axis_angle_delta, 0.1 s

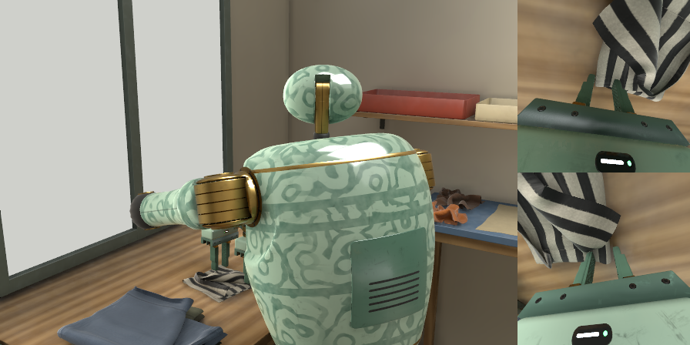R 419 25 22, -2 5 -100, 40 -91 -5, 34. L 542 74 22, -2 4 -100, -40 92 5, 32. Base. Camera -854 647 685, 87 -44 -25, -45 -89 -1

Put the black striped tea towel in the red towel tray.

right position: 0.0 0.0 -0.9
left position: 0.0 0.0 -0.8; rotation: 0.82 0.56 -0.15 0.1
base: 0.0 0.0 0.0
